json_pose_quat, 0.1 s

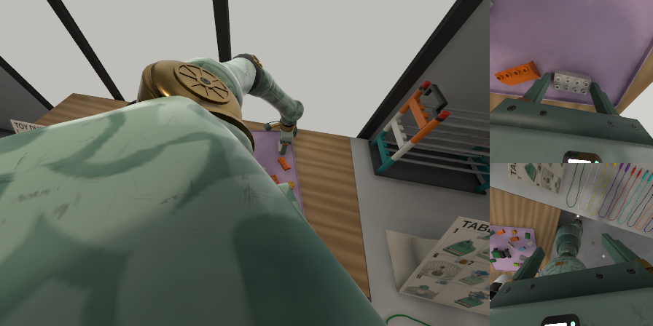R 391 -130 521, 0 0 -100, 0 -100 0, 110. L 393 554 26, 1 0 -100, 36 93 0, 75. Base. Head 73 55. Camera 62 69 686, 17 55 -82, 96 -29 0
{"right": {"position": [0.391, -0.130, 0.521], "rotation": [0.001, 1.000, 0.000, -0.002], "gripper": 0.110}, "left": {"position": [0.393, 0.554, 0.026], "rotation": [0.004, 0.185, 0.983, 0.001], "gripper": 0.075}, "base": [0.000, 0.000, 0.000], "head": [1.277, 0.962]}

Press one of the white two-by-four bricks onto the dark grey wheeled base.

{"left": {"position": [0.393, 0.554, 0.022], "rotation": [0.004, 0.185, 0.983, 0.002]}}
